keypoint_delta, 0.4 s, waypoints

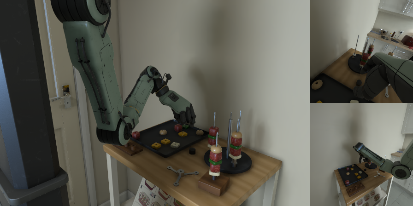R 130 445 1065, 24 94 24, 71 -1 -70, 29, tips 20 23 148, 20 89 150, 8 52 89, -13 48 80. Base. Camera 584, 0 32 95, 100 1 0

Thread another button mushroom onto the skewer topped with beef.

R426540624499500499495501508t500500500i500500500m500500500r500500499 B500500500
